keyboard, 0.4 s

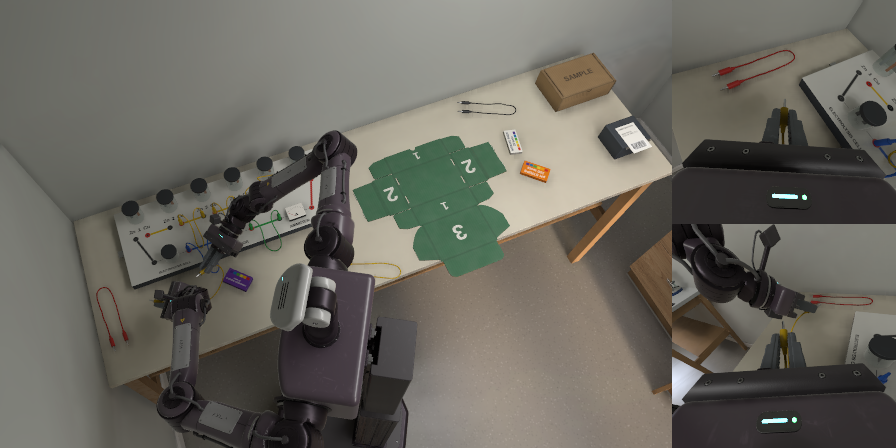R -393 1597 669, -54 37 -76, -77 14 62, 11. L -538 1662 584, -72 65 23, 21 -10 97, 11. Base. Camera 2612, 0 89 45, 100 0 0

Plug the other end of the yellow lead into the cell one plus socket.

R> a48 f7 s18 k16 e25 l31 x11 L> a23 r20 s29 i23 q21 l10 x11
